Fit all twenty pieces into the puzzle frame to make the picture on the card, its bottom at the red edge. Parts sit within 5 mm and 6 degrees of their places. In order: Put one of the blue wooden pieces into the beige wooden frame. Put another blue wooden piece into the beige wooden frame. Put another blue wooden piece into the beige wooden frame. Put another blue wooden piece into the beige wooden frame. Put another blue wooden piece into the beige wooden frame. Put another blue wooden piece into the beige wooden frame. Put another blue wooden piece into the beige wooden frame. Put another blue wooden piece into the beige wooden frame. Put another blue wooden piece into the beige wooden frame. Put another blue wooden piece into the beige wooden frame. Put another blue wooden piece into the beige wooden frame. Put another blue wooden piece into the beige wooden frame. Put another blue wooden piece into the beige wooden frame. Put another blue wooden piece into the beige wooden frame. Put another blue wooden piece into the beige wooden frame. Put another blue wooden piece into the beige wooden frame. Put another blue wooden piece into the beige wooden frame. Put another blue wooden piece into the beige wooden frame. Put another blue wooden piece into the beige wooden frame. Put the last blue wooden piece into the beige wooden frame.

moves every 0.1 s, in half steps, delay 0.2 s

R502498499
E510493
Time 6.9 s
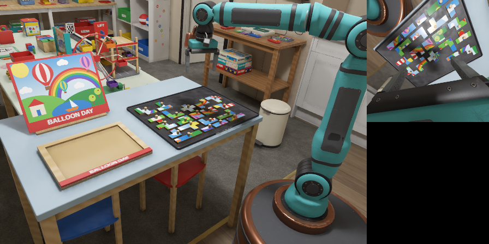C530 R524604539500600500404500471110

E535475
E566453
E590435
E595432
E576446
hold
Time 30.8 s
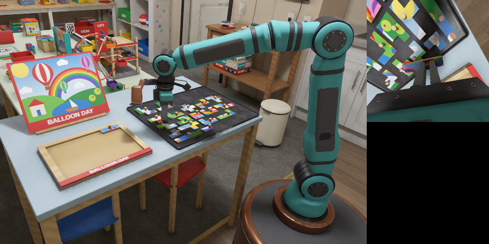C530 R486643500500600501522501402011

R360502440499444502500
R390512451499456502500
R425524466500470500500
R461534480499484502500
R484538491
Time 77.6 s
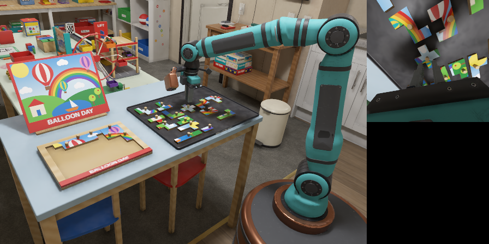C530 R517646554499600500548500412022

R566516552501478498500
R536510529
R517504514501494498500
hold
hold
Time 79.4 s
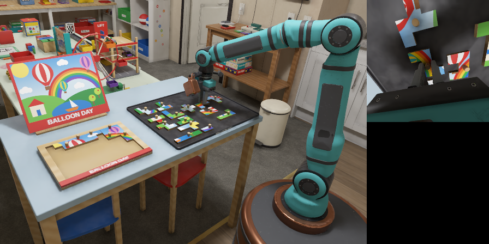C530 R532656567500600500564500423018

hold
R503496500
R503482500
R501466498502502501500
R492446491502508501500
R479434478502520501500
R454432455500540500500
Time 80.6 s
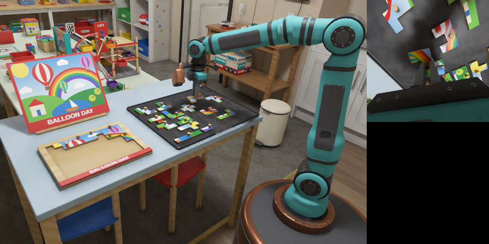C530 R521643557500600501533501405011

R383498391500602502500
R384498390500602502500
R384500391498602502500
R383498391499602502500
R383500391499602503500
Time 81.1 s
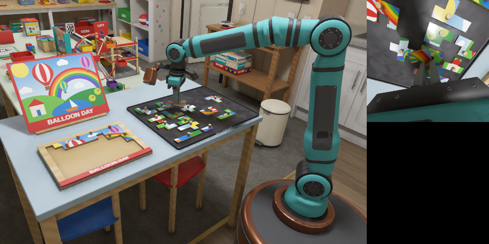C530 R498642536500600501465501407011

R385500391500602500500
R385498391500602500500
R385498391500602500500
R385498391499602502500
R384498390499602502500
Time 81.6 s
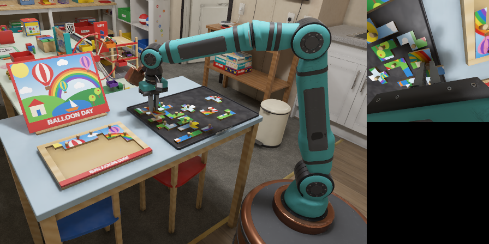C530 R474643515501600501413501451011

R383498392499602502500
R384500392500604502500
R385500393500604502500
R387498392498602500500
R390498397498598501500
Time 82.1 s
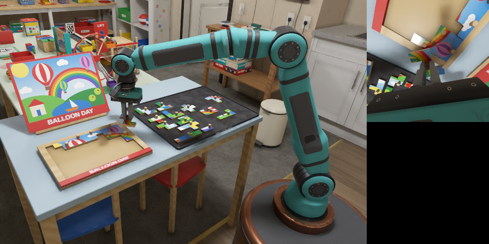C530 R451643494500600501402500519011

R399500404498590501500
R420512424500572500500
R445522446498550501500
R472534471
R488538486499512501500
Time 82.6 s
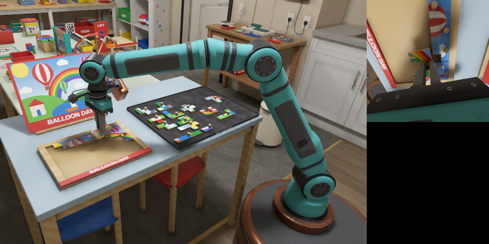C530 R431644475500600501431500572011

R500534494
R501524498
R501512498
hold
hold
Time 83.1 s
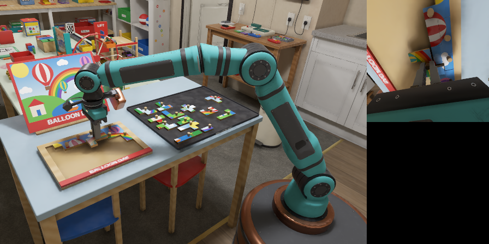C530 R428651473500600500437500578011

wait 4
R503498500
R503500500
R503504500
R503508500502498501500
R502508501
R500508503
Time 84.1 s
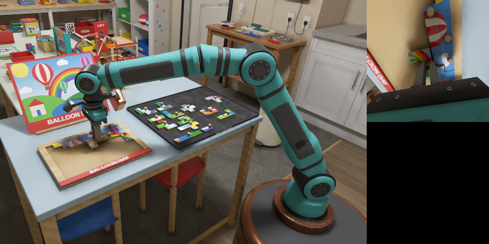C530 R428652473500600500437500578011

R499506504500498500500
R499506504
hold
hold
hold
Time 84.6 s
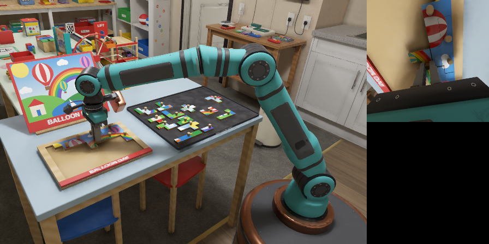C530 R428654474500600500436500577011

R503498500500500500510
R501498498500500500507
hold
R501496498
R503492500
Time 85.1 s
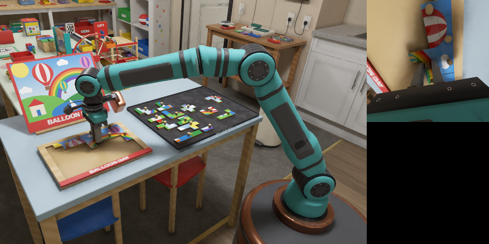C530 R428654474500600500436500577018

R503474500
R506454499
R515440504500494500500
R532438511500486500504
R565448529500468500500
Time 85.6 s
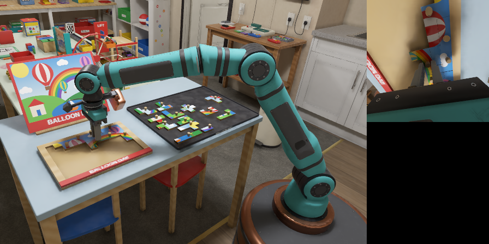C530 R428651474500600500436500577018

R599460542500450500500
R630476557500436500500
R649488565500428500500
R656500567500424500500
R660506569502422499500
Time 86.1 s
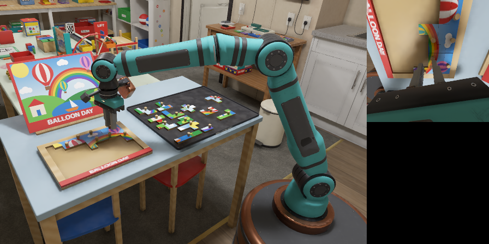C530 R443643481500600500417500557022

R660508570502422499500
R660510569502422499500
R660510570502422500500
R660510569500420500500
R659506570500420500500
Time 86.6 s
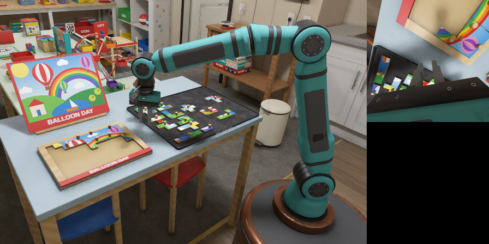C530 R474644495500600500400500507022

R658506569500422500500
R652510566502426500500
R640516560502430501500
R612518547501446498500
R578516533501462498500
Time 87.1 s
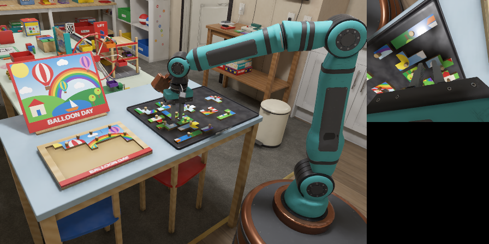C530 R505647508499600500411499455022

R544510518501480498500
hold
R509498502500496500500
hold
hold
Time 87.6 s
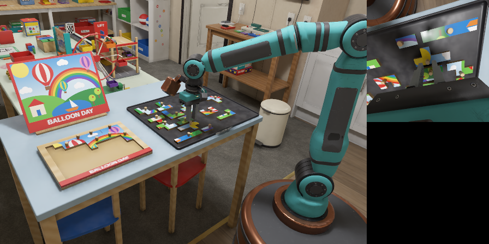C530 R517650514500600500422500437022

R501498498
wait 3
R501514498
R501528498
R501536498
R501530498500500500496
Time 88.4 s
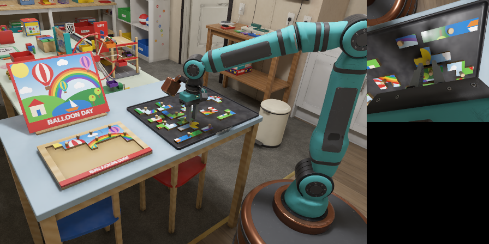C530 R517650514500600500423500436022

R501520498
R501512498
hold
R501500498502500501482
hold
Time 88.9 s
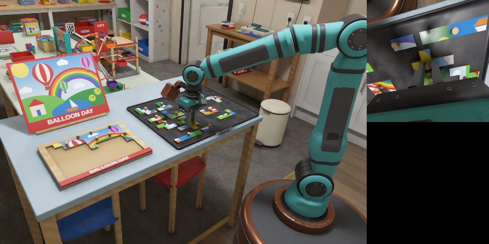C530 R517656514500600500423500436018

hold
hold
R503496500
R503482500
R501466498
R489446494500496500500
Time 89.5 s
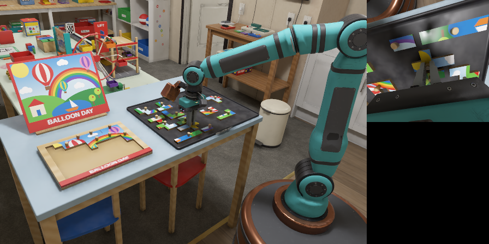C530 R517656514500600500423500436011

R474434484500490500500
R440432469500478500500
R407442452500466500500
R378460438500454500500
R359480429500448500500
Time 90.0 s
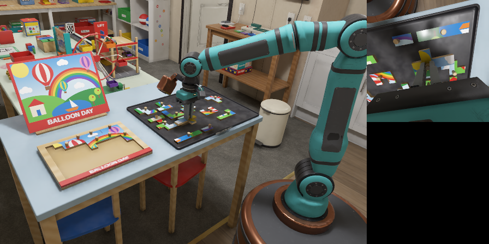C530 R512646511500600501427500432011

R352492426499446501500
R349496424498444501500
R350498423498444501500
R350498422498444501500
R349500423498444501500
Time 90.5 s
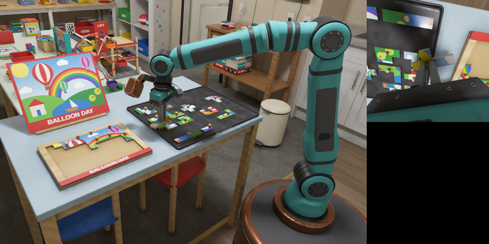C530 R484642498500600501455501410011

R350500424500444500500
R348500424500444500500
R348498424500444502500
R350498423498444502500
R351498424498446502500
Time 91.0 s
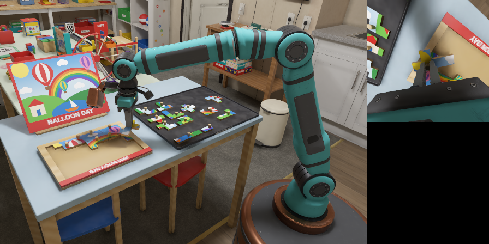C530 R454643483501600501493501400011

R351498424498446500500
R350498426500446500500
R349498424500444500500
R350498425499444502500
R359498429499448502500
